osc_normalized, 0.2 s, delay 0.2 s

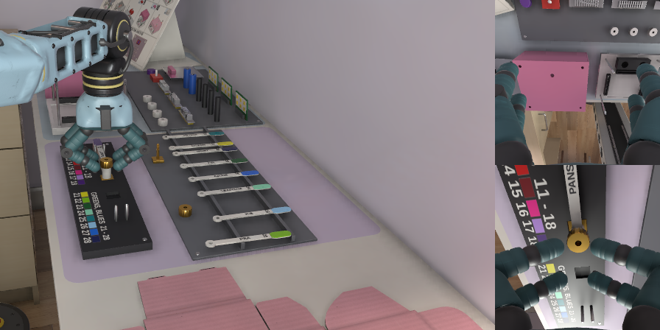R 365 -242 814, 0 0 -100, 99 -11 0, 21, tips 19 -19 109, 19 19 109, -19 17 109, -19 -18 109. L 498 246 1023, 0 0 -100, 0 -100 0, 112, tips 19 66 131, 19 -66 131, -19 -66 131, -19 66 131. Base. Camera 243 -1046 1216, 38 82 -43, 92 -38 8

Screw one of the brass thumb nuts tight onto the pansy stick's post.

[0.037, 0.041, -0.001, 0.007, 0.007, 0.706, 0.63, 0.000, 0.000, 0.000, 0.000, 0.000, 0.000, 0.000, 0.000, 0.000, 0.000, 0.000, 0.000, 0.000, 0.000, 0.000, 0.000, 0.000, 0.000, -1.00, 0.000, 0.000, 0.000, 0.000, 0.000, 0.000, 0.000, 0.000, 0.000, 0.000, 0.000, 0.000, 0.000, 0.000, 0.000]
